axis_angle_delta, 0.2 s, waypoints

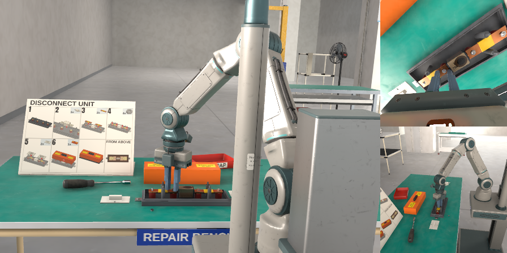R 432 256 899, 0 1 -100, -52 -86 -1, 18. Base. Camera -860 358 1339, 98 -12 -18, -11 -99 4

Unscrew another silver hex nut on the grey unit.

position: 0.0 -0.1 0.0; rotation: -0.04 0.04 -1.00 6.8; gripper: 2.4
base: 0.0 0.0 0.0
